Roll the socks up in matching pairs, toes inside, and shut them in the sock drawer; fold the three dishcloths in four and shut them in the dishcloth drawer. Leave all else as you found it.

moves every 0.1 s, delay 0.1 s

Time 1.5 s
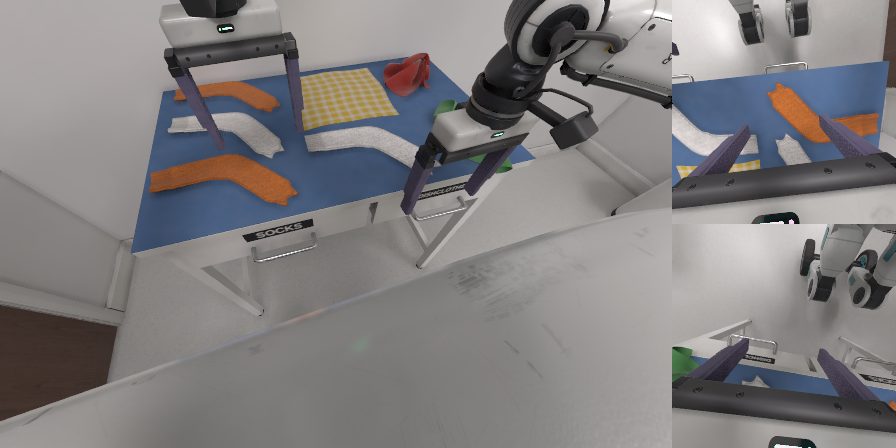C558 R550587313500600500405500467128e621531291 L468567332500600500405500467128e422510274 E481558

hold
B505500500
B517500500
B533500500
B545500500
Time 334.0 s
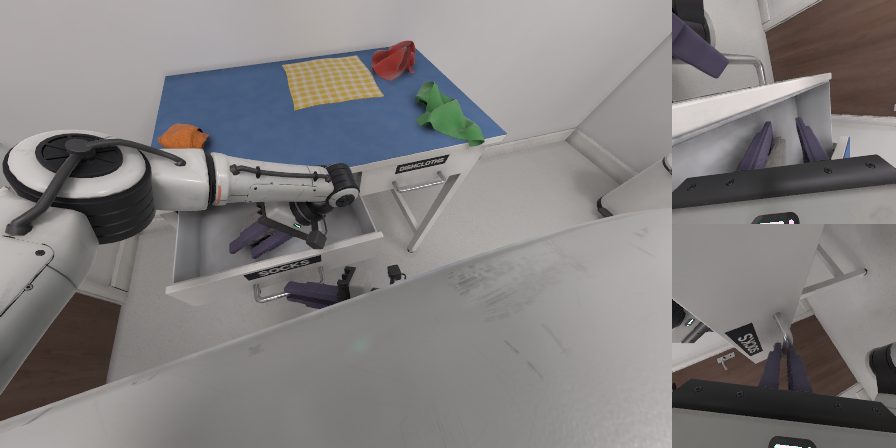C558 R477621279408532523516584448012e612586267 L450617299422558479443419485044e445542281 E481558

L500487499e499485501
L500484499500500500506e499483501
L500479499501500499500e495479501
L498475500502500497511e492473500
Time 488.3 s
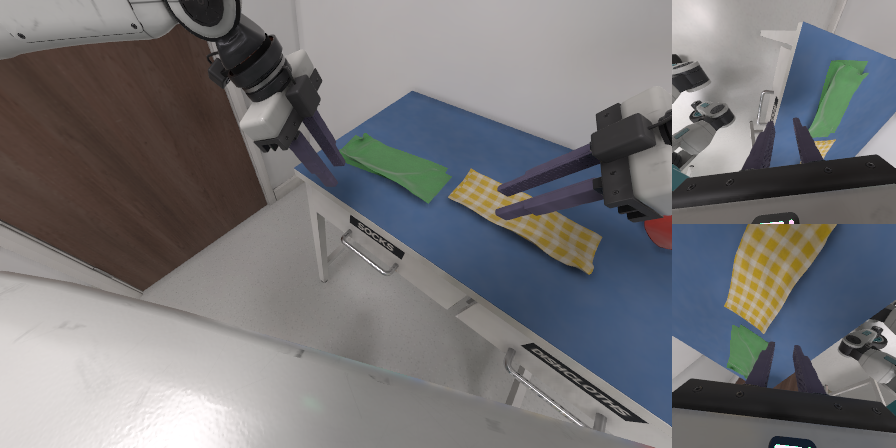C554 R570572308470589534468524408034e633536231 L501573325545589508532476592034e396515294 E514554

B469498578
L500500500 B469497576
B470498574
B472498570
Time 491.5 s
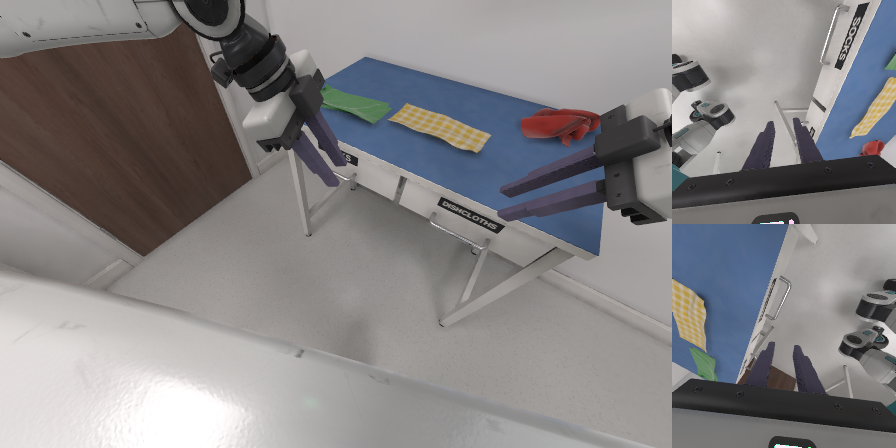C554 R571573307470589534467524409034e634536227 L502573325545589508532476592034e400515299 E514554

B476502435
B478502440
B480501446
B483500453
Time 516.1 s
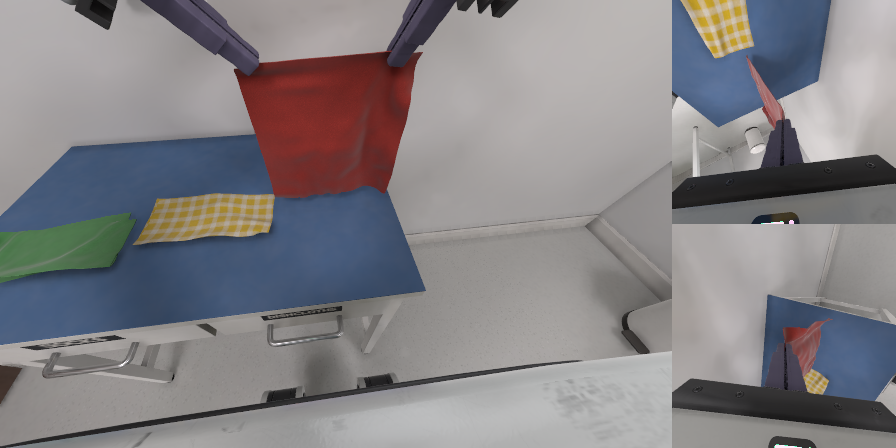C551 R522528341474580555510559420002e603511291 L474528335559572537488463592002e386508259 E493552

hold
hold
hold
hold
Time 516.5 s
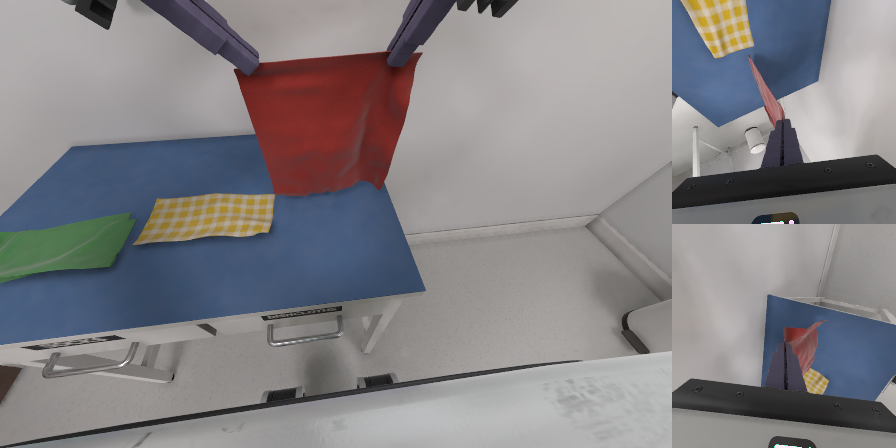C551 R522528341474580555510559420002e603511291 L474528335559572537488463592002e386508259 E493552

hold
hold
hold
hold
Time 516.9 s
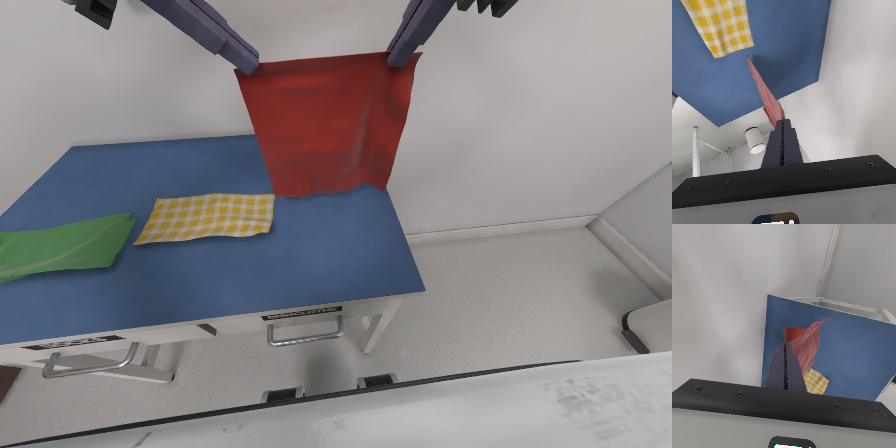C551 R522528341474580555510559420002e603511291 L474528335559572537488463592002e386508259 E493552

hold
hold
hold
hold
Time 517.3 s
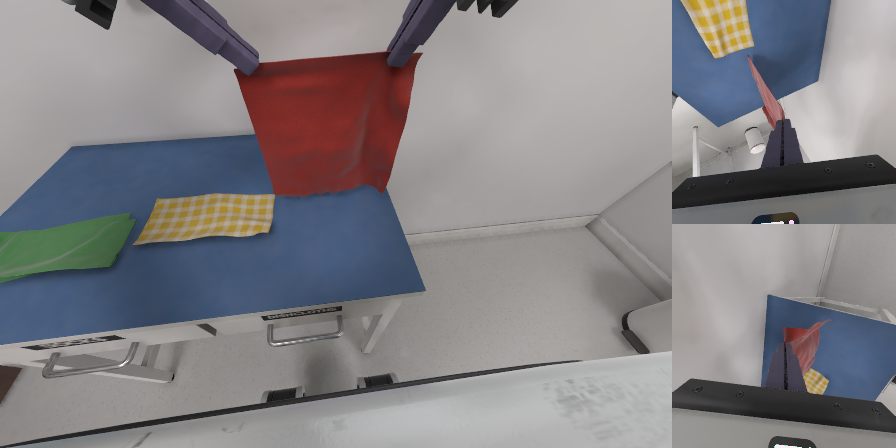C551 R522528341474580555510559420002e603511291 L474528335559572537488463592002e386508259 E493552

hold
hold
hold
hold
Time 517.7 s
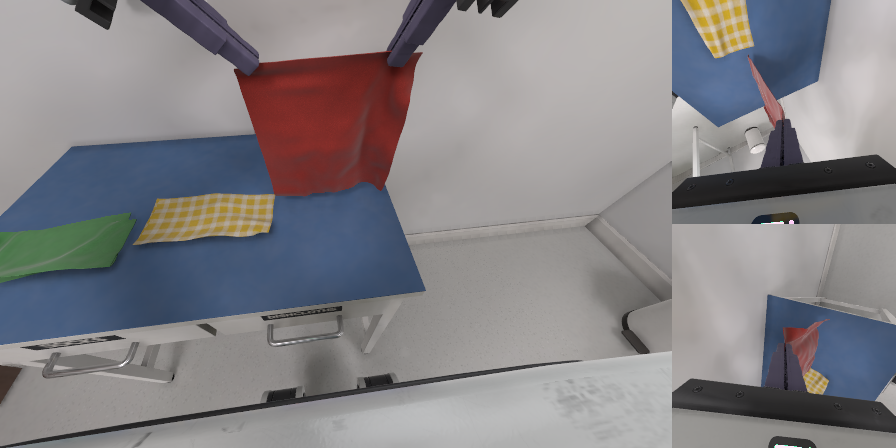C551 R522528341474580555510559420002e603511291 L474528335559572537488463592002e386508259 E493552

hold
R501505501 L500505502
R501510503 L501510503
R501513505 L501514504
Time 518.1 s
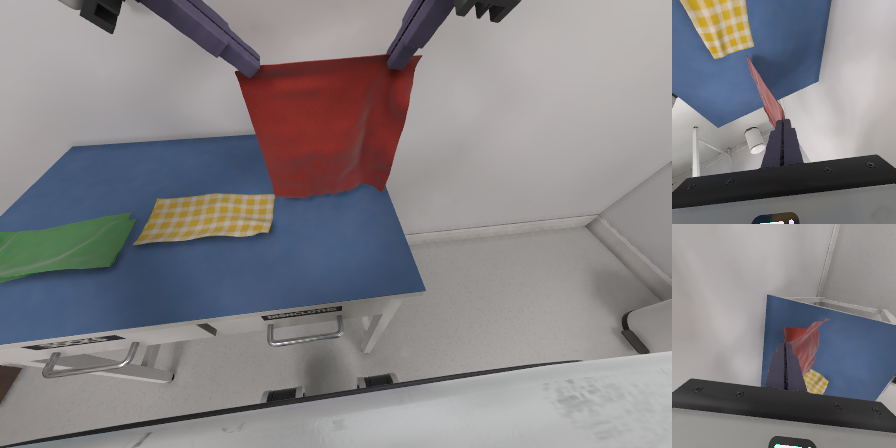C551 R522529341474580555510559420002e603512291 L474529335559572537488463592002e386508260 E493552

R501513505 L500514505
R501512506 L500512506
R501510507e503503499 L500511507
R500509508 L500509509
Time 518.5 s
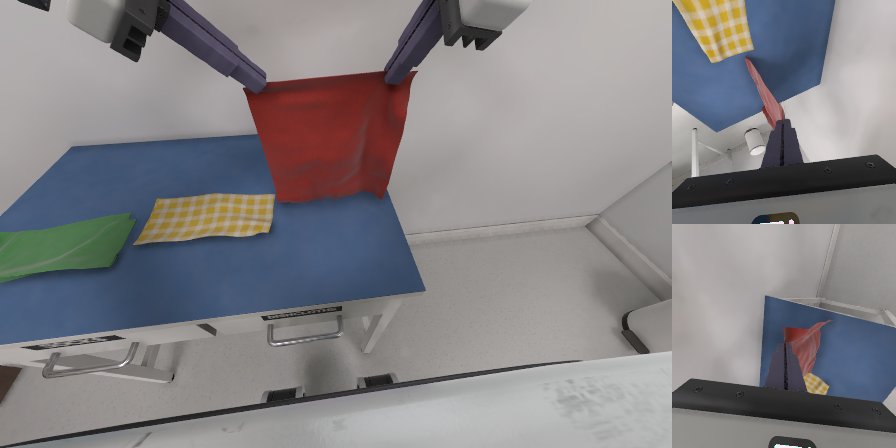C551 R522535344474580555510558420002e604515291 L474535337559572537488463592002e386511261 E493552

R499509509 L499509509
R499509510 L499509510
R499509511 L499509511
R499509511 L499510511
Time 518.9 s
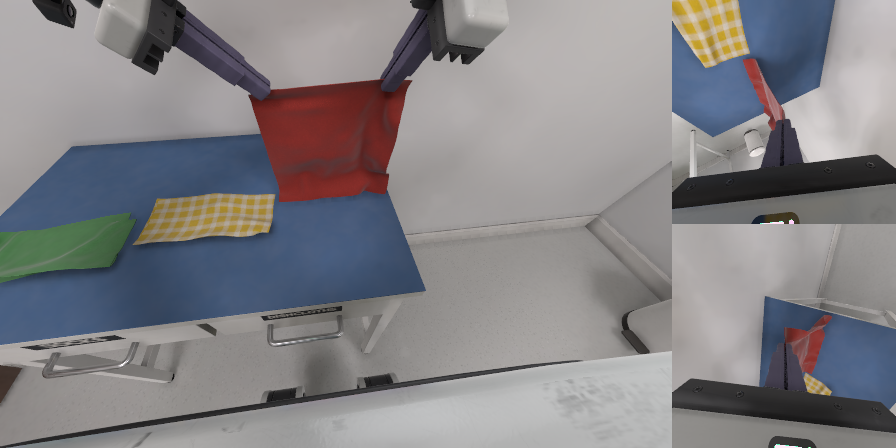C551 R522538347474580555510558419002e604517291 L474539341559572537488463592002e387513263 E493552

R499510511 L499510511
R499511512 L498510512
R499511513 L498511513e504502505
R498511513 L498511513
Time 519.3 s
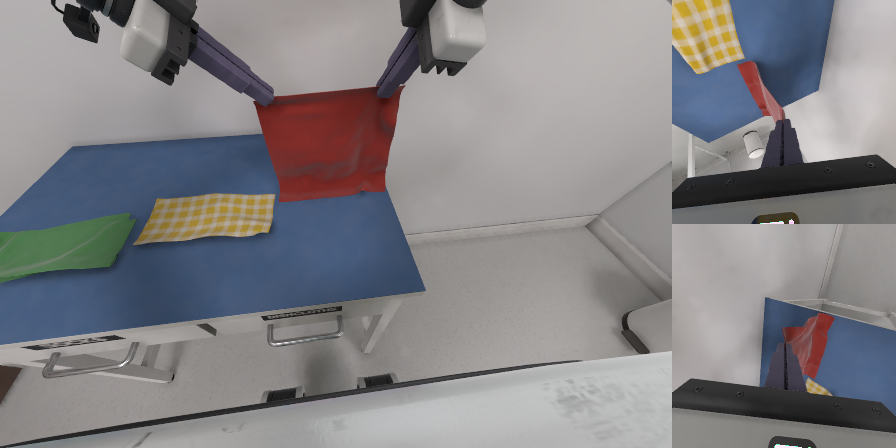C551 R521544353475580555510558419002e604519293 L473544347559572537488463592002e388515265 E493552

R498511513 L498511513
R498511513 L498512513
R499512513 L498511513
R499511513 L498511513
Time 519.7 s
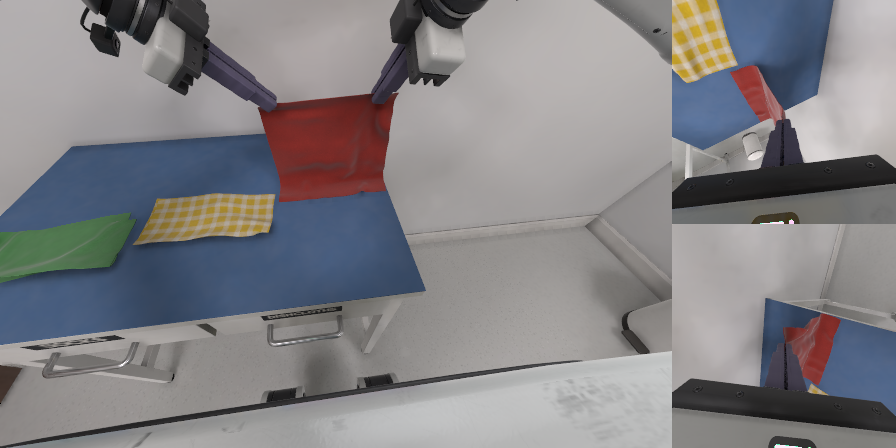C551 R520548358474580555510558419002e602522294 L473549352559572536488463592002e390517268 E493552

R498511513 L498511513
R498511514 L498511514
R499511514 L498511514
R499512513 L498511513
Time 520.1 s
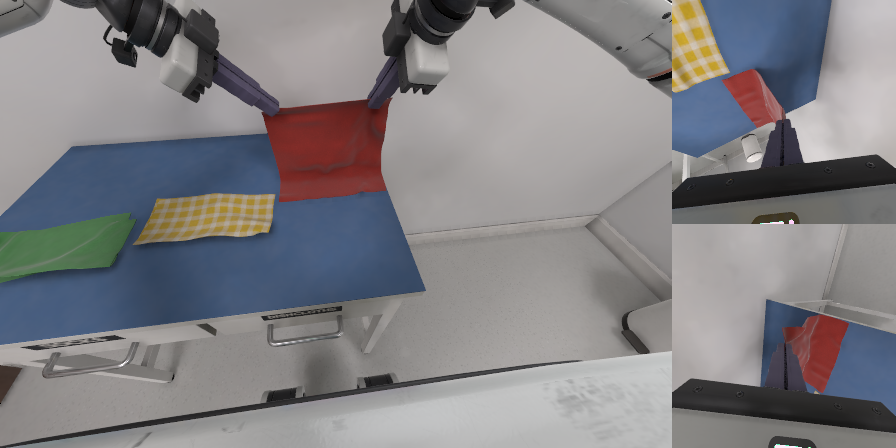C551 R520553365474580555510558420002e600525296 L472553358559572536488463592002e393520271 E493552

R498511513 L499512513
R498510512 L498511513
R499510512 L498510512e507502506
R499510511 L498510511
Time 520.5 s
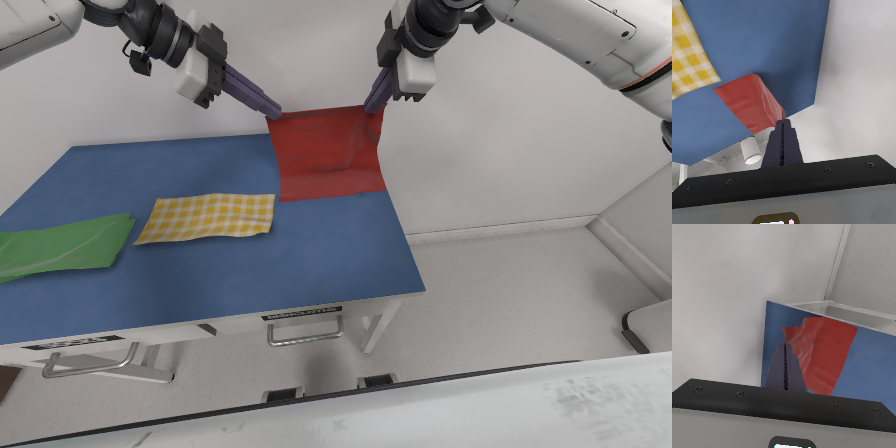C551 R519559371475580555510558419002e598527297 L471559365559572536488463592002e396523275 E493552

R499510511e498502501 L498510511
R499510511 L498511511
R499510510 L499510510
R499509508 L499508508
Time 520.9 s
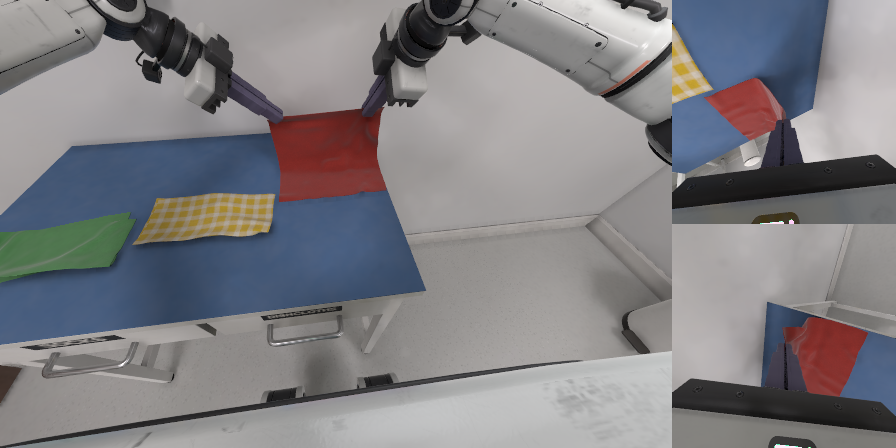C551 R518563376474580555510558419002e596528298 L470564370559572536488463592002e399525277 E493552

R499506506 L499506506
L499503504
R500501501
L500500500
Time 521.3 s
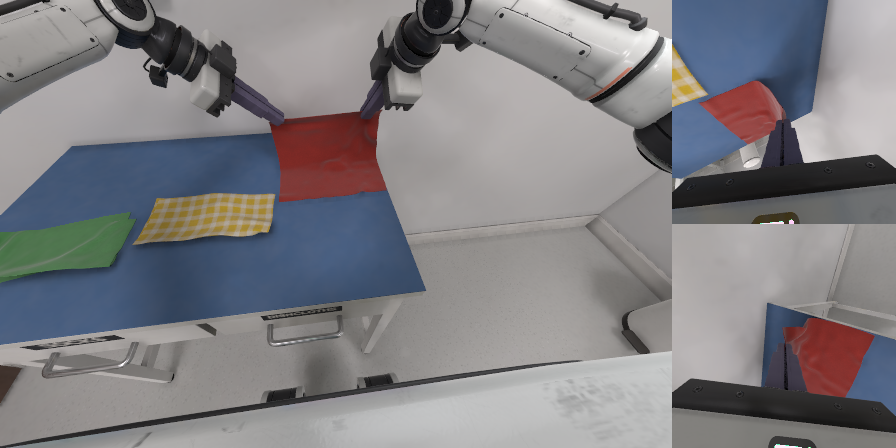C551 R518565378474580555510559420002e595530299 L470566372559572537488463592002e401527279 E493552

R500500500
hold
L500500499
R500501497499500500500 L500501497501500501500
R500503494498500500500 L500502494502500501500
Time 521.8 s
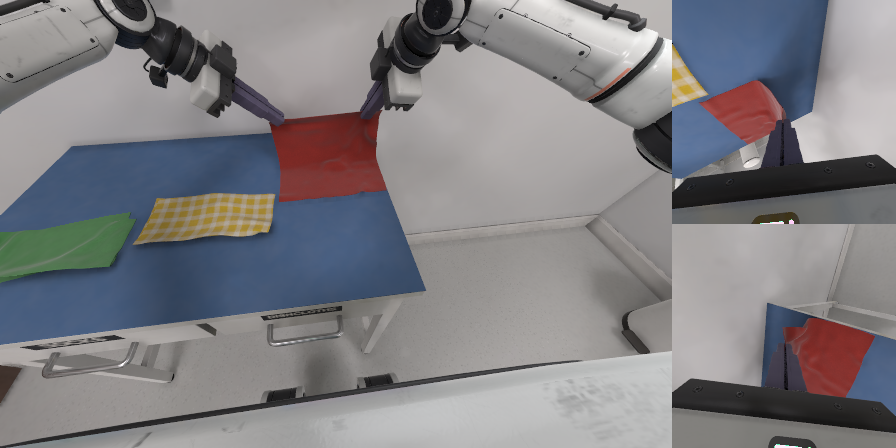C551 R518566378474580555510558419002e595530299 L470566372559572537488462592002e401527279 E493552

R500505492498500500500 L501503492502500501500
R501506491497500499500 L501505490502500500500
R501506491 L501505489502500500500
R500507490498500500500 L501506488502500500500
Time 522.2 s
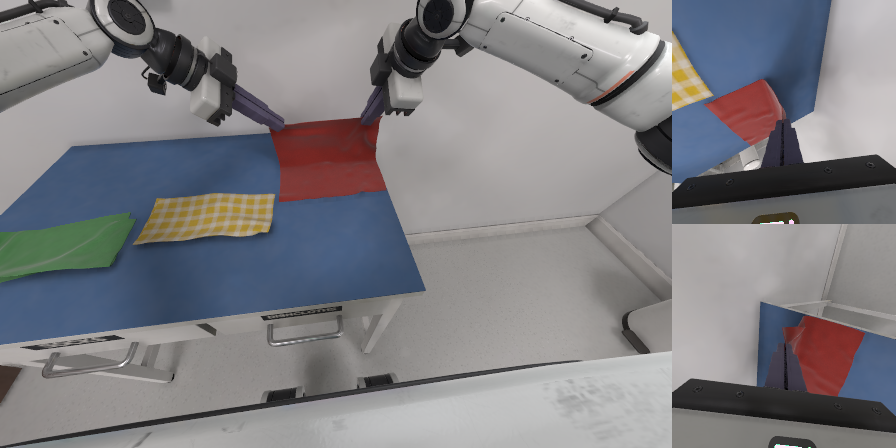C551 R518568374475582552510555417002e596530299 L470568368558571540488459590002e397527276 E493552

R501509489 L501507488e490499492
R502510488 L502509487e491498492
R502511487 L502510486
R501512486 L502513486
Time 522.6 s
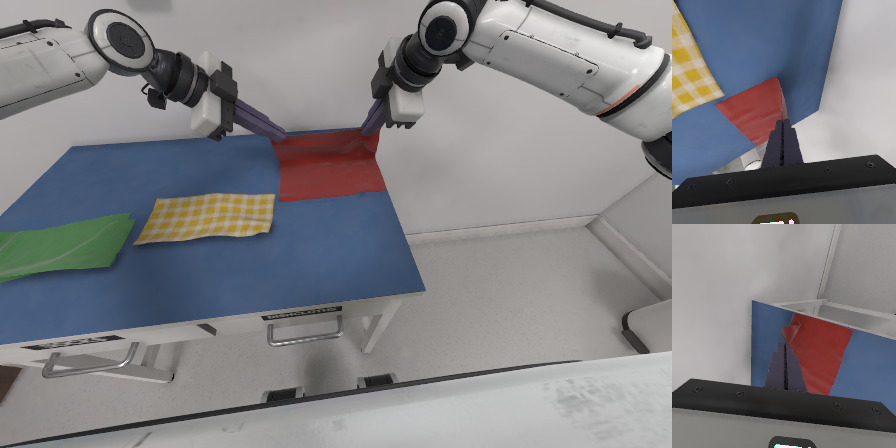C551 R518571370475582551510555417002e598532298 L471571363558571541488458590002e392527272 E493552

R501513485 L502514486
R502513486 L501513486
R502513486 L501513486
R502514486 L502514487
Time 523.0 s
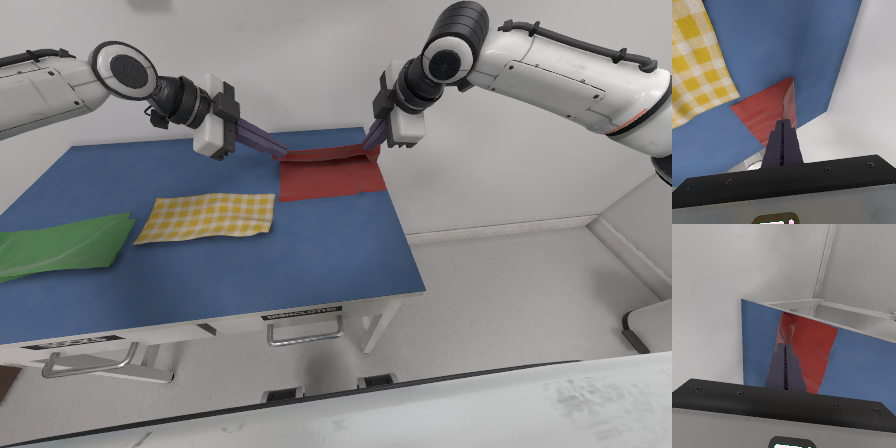C551 R519577363475582551510555417002e602534296 L472577356558571541488458590002e388529269 E493552

R502514487 L502515487
R502514487 L502514487
R502515487e506501496 L502514487
R502515488e506502496 L502514488e495502495
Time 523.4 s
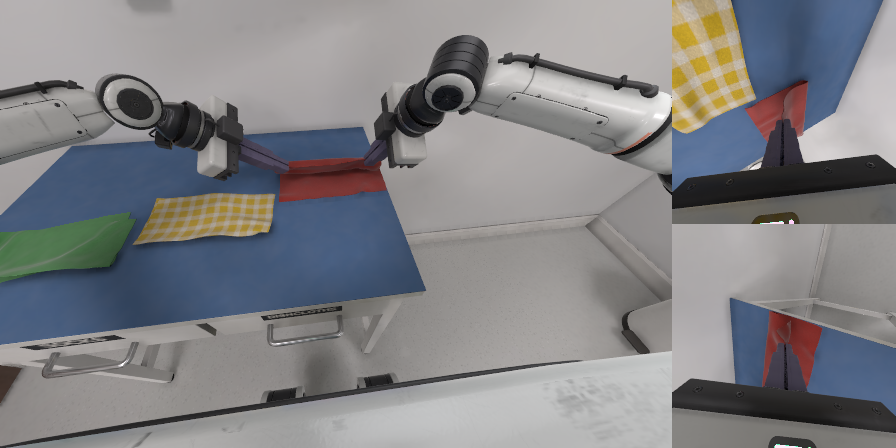C551 R520584357475582551510554417002e605537294 L473583350558571541488458590002e385531266 E493552

R501513489 L501514488e496501496
R501514489 L501513489e496503496
R501513490 L501513490e497502496
R501510492 L501511492
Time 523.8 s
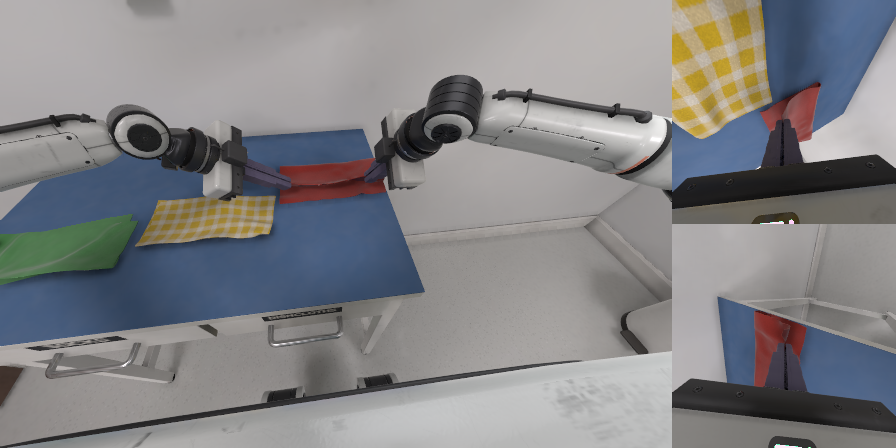C551 R521591352475582551510554417002e608539292 L473591345558571541488458590002e383533264 E493552

R501507495 L501507495
R501504497 L500504497
R500505498 L500504498
R500503499 L500503499
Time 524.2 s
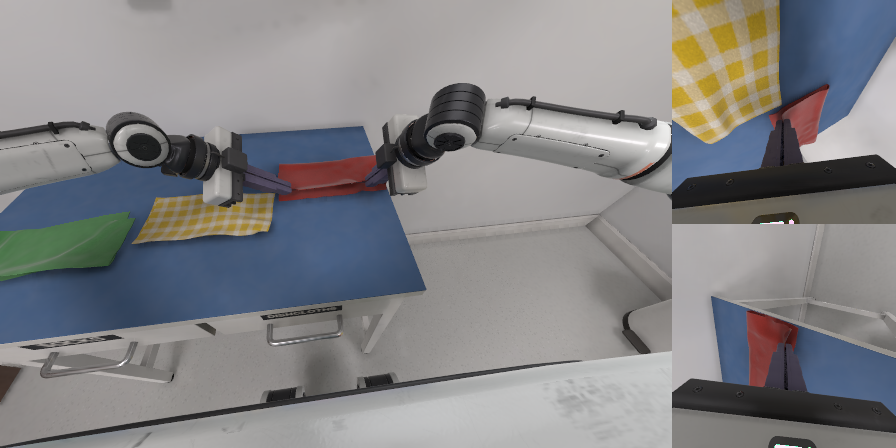C551 R521592350475582551510554417002e609540291 L474592343558571541488458590002e383532263 E493552

hold
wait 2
R500500500500500500510 L500500500500500500510
R500500500500500500505 L500499500500500500505
R500500500500500500507 L500499500500500500507
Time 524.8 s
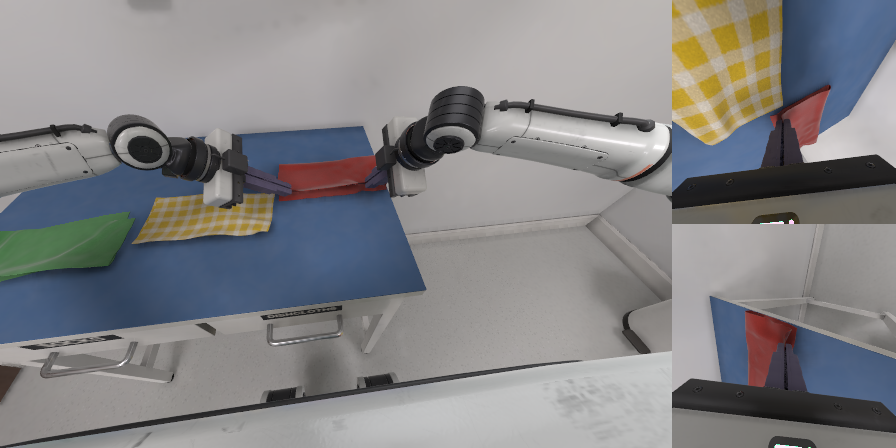C551 R521593350475582551510554417002e609541291 L474593343558571541488458590002e382533263 E493552

R500499500
hold
hold
R500500500500500500503 L500499500500500500503
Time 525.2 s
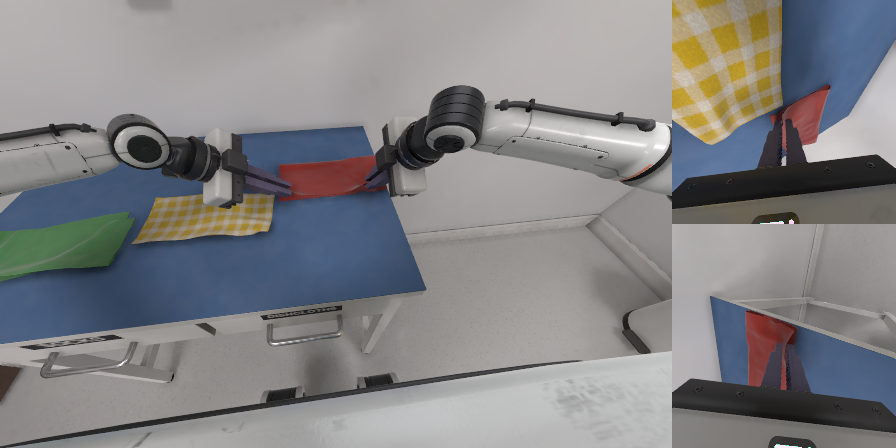C551 R521593350475582551510554417008e609541291 L474592343558571541488458590008e382532263 E493552

R500499499
R500499499500500500503 L501499500500500500503
L501499499
R501499498 L500499497
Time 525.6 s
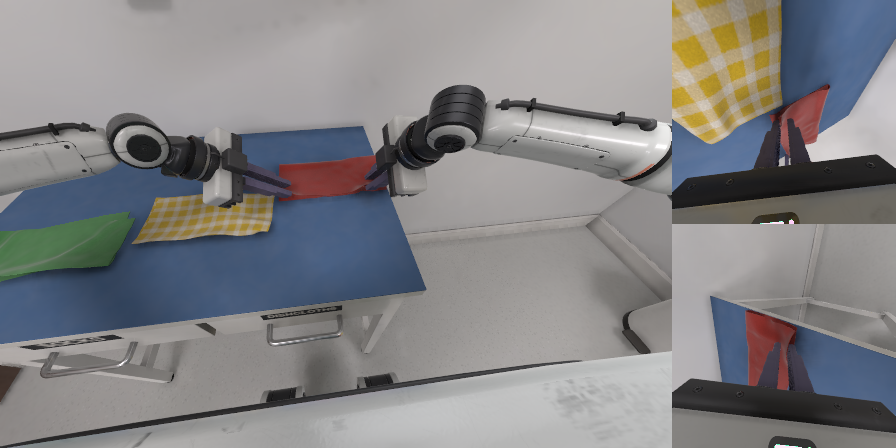C551 R521592349475582551510554417014e609540291 L474592343558571541488458590014e382532263 E493552

R502498495 L499498494
R503498492 L500498491
R504498489 L500498489
R504495488500500500505 L500495488500500500505
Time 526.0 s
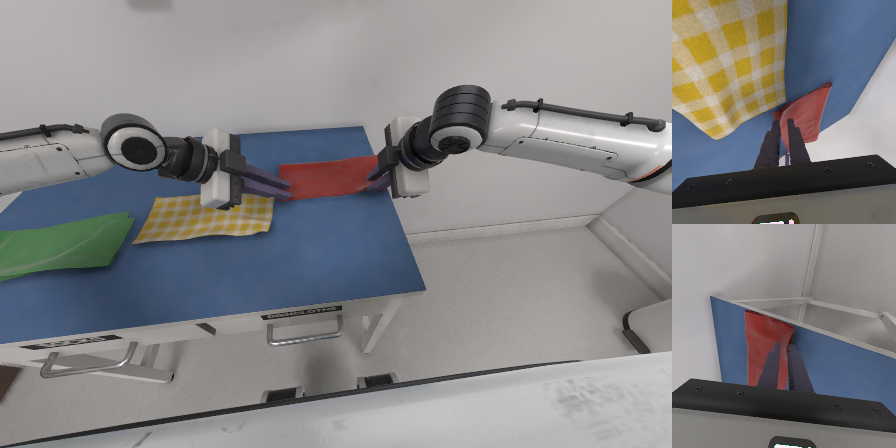C551 R522592347475582551510554417014e610540290 L474591340558571541488458590014e381532261 E493552

R505491490 L501491488
R506487492500500500508 L501487490500500500508
R507484493 L501484492
R508484493499499500510e506490494 L501484495499499500505
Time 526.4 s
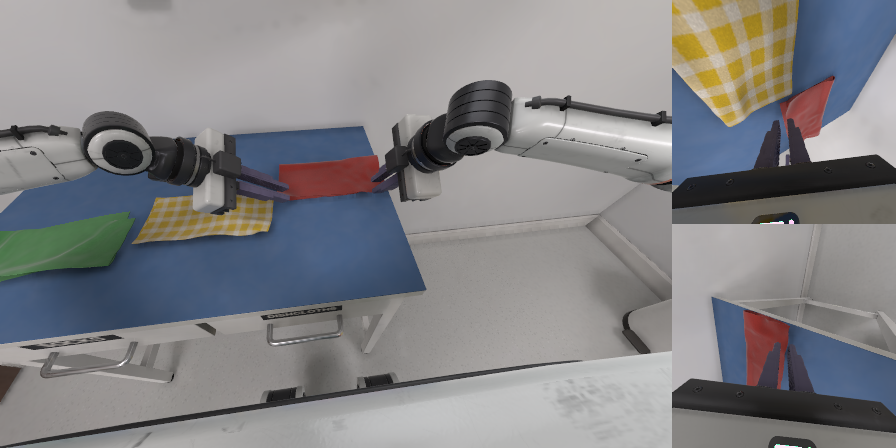C551 R524588343475582551510555417014e613539287 L474588335558571541488458590020e379530258 E493552

R511485494497499501500e510489491 L502486499499497499500
R515486496495499502500 L504487503498493499500
R518487497492498503500 L505488504496489499500
R520487497490497504503 L506487505495485498505
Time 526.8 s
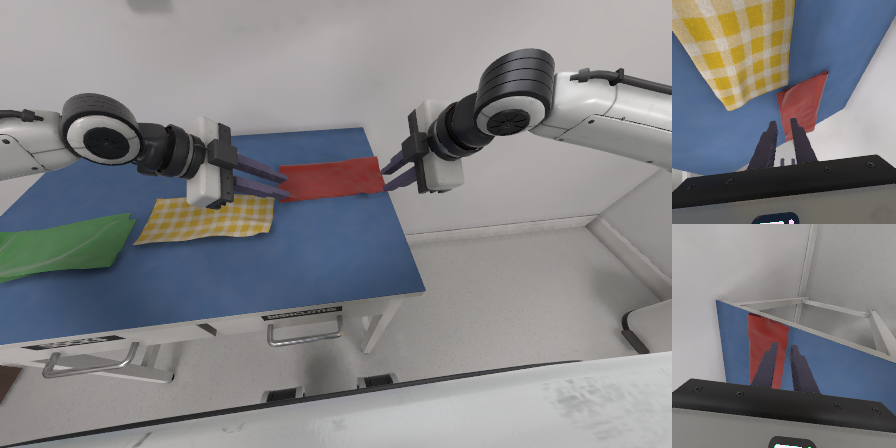C551 R529582340473584547510551415024e618536283 L475582334556571543482460590025e379527258 E493552

R521487497489497505500 L506488506495483498500
R521488498489497506500 L506489507495483497503
R519489499489497506500 L506490506495484497500
R517491499491497504503 L506492505496486498503
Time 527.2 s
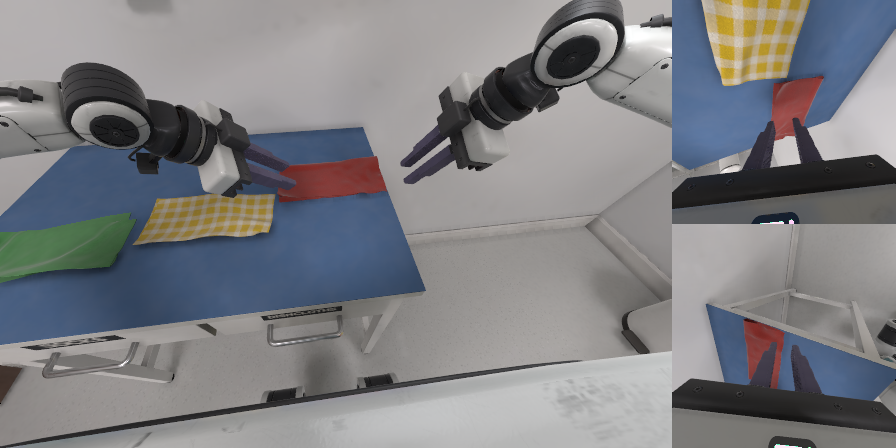C551 R539576339464588532511538408027e623534277 L477576337547573550460467585033e383522262 E493552

R513493499493497503500 L505494504496488499500e510487508
R509495499495499502500 L503496502497492499500
R504498500498500501500 L501498501
hold
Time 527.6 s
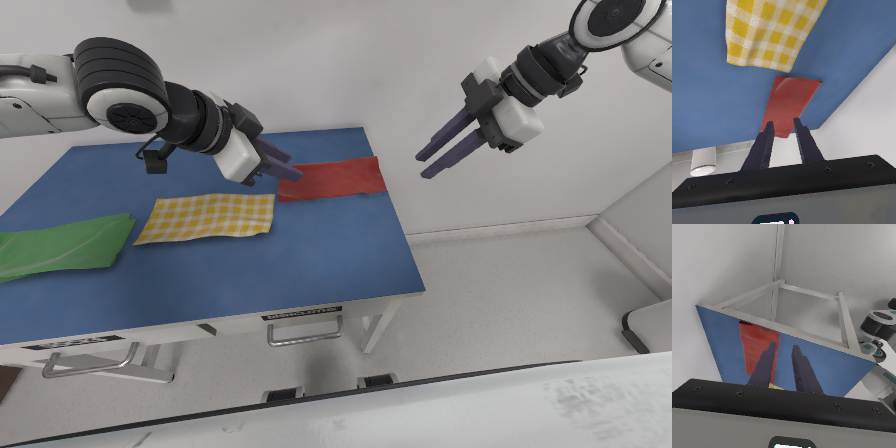C551 R545573339459589520512528405030e625534275 L479574339540575554444473579036e388517266 E493552

hold
hold
L502502502499496499500
L504503504498492499504
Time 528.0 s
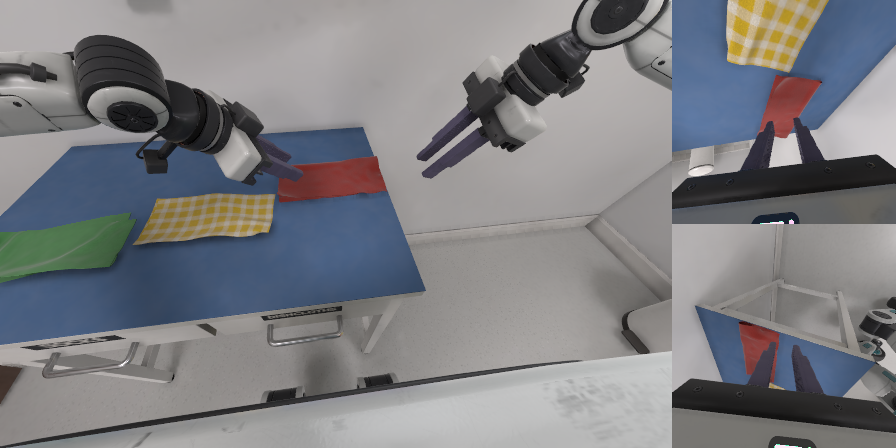C551 R545573339458589520512528405030e625534275 L480573339539575554443474578036e388517266 E493552

L505504505497491499500
L506504506497490499505
L507505507496488498500
L508505507496487498500
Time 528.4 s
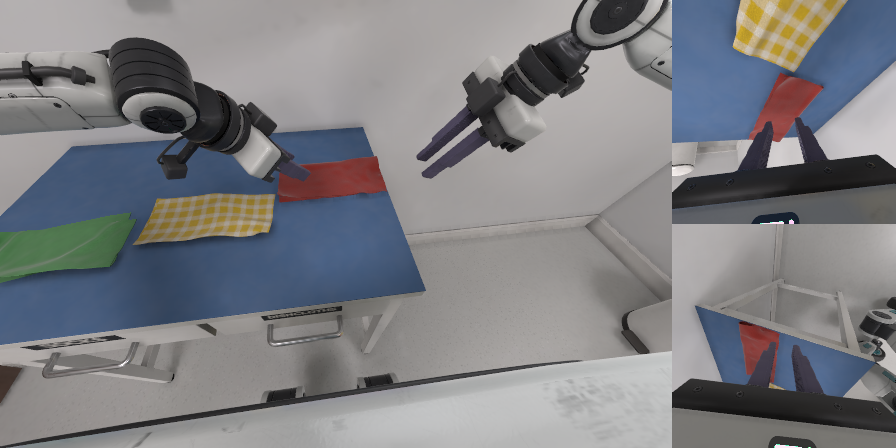C551 R545573339458589520512528405030e625534275 L482575341532576556431478570041e392517270 E493552

L508505508496486498500
L508505508496486498504
L508506508495485498500
L508507508495484498500e524496513
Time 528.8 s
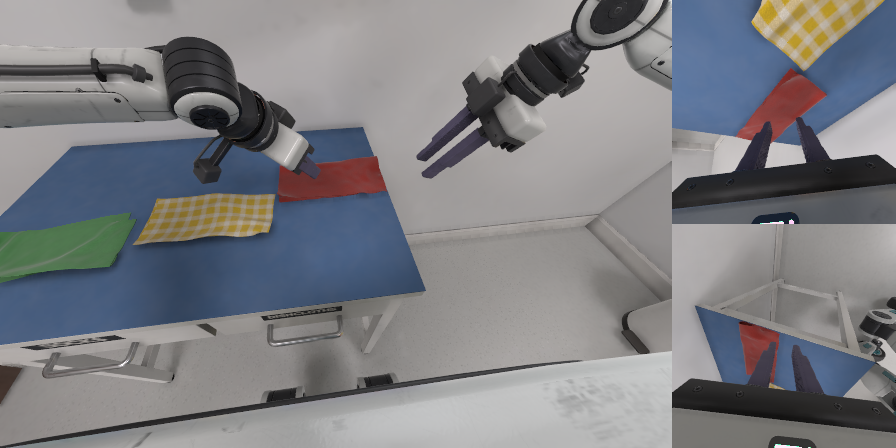C551 R545573339459589520512528405030e625534275 L486578345523579556417485554045e401516276 E493552

L509507509495484498500
L509507509495485498503
L509507509495485498500
L508508509496485498500
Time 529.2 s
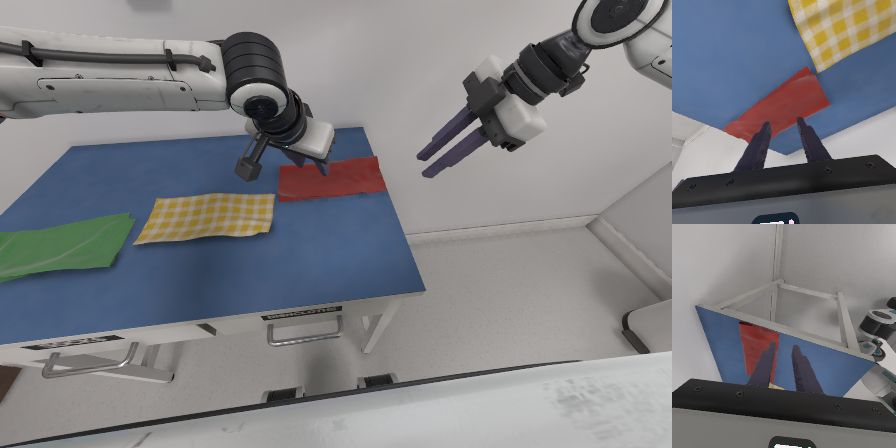C551 R545572339459589520512528405030e625534275 L490581349512584554406492533048e412515282 E493552

L509509509496485498500
L508509509496486498504
L508509509496487498500
L507510509496487498500
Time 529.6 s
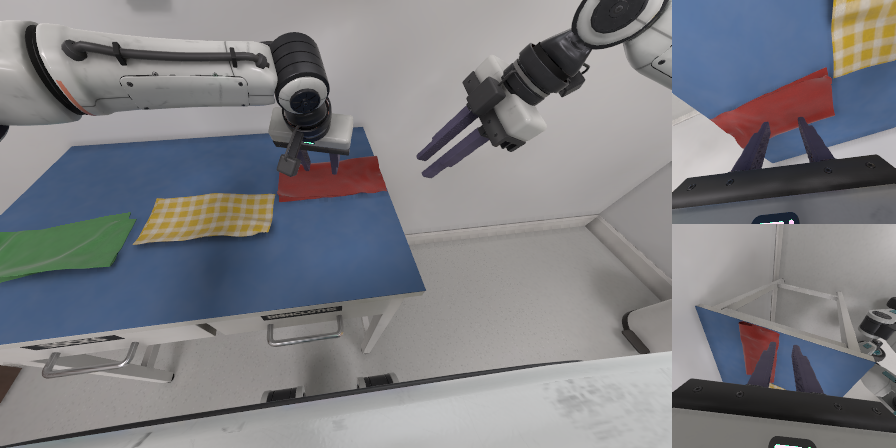C551 R545572339459589520512528405030e625534275 L493585353503587549401496511052e423517287 E493552

L507511510496487498500e525505506
L508514510496487498500
L507514509497489499500
L505513507498492499500
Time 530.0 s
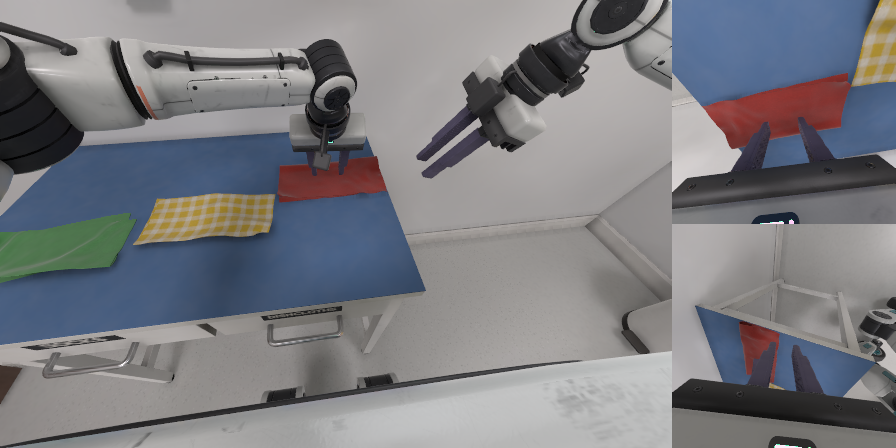C551 R545573339459589520512528405030e625534275 L496590357496590544400499493052e434521290 E493552

L502510504
L501506501
L500504500
L500504500
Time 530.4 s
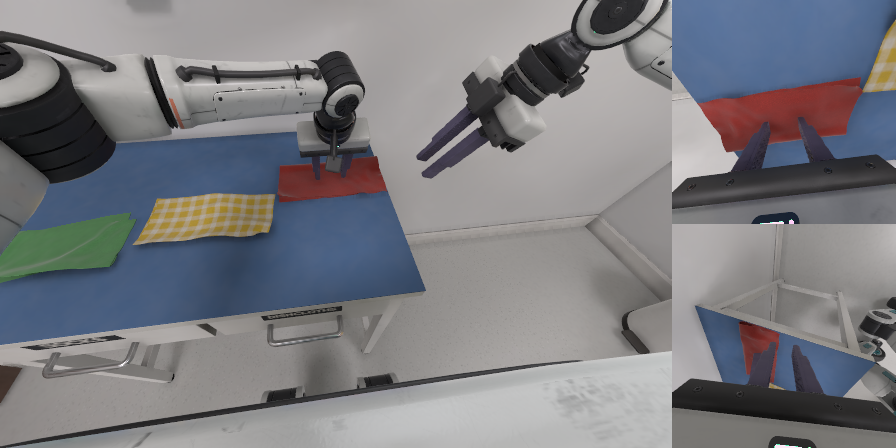C551 R545573339458589520512528405030e625534275 L498594359494591542401500486052e439524291 E493552

L500504501
L500503500
L500502500
L500502500
